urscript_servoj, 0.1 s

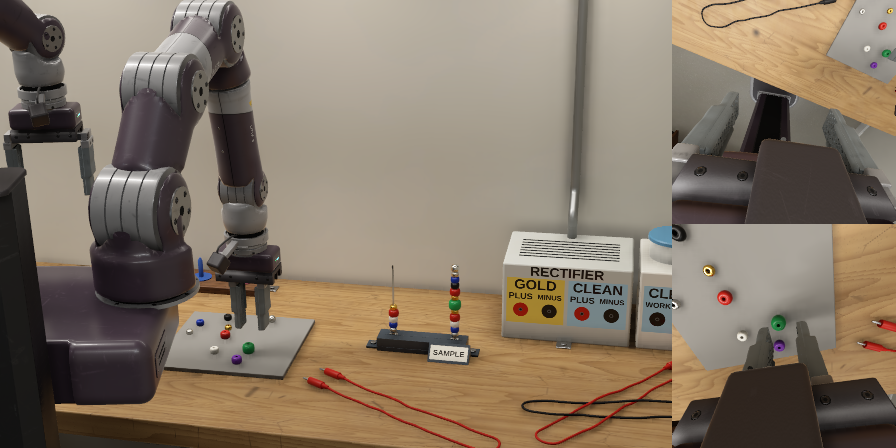R joints 15 38 24 104 -1 13 0, 403 -280 66, 0 0 -100, -24 -97 0, 28. L joints -34 7 13 106 0 54 34, 351 -3 316, 0 0 -100, 0 -100 0, 94. Torso joints 815. Base. Camera -1230 -461 823, 94 2 -34, 1 -100 -3
servoj([0.2571, 0.6704, 0.4170, 1.8195, -0.0181, 0.2295, 0.0031]) # right
rq_move(180) # right
servoj([-0.5857, 0.1243, 0.2350, 1.8430, -0.0016, 0.9404, 0.5866]) # left
rq_move(0) # left
set_torso([0.815])
set_base([0.000, 0.000, 0.0000])

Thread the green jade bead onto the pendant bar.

servoj([0.2356, 0.7175, 0.4394, 1.7961, 0.0029, 0.1814, -0.0046]) # right
set_base([0.000, 0.000, 0.0002])
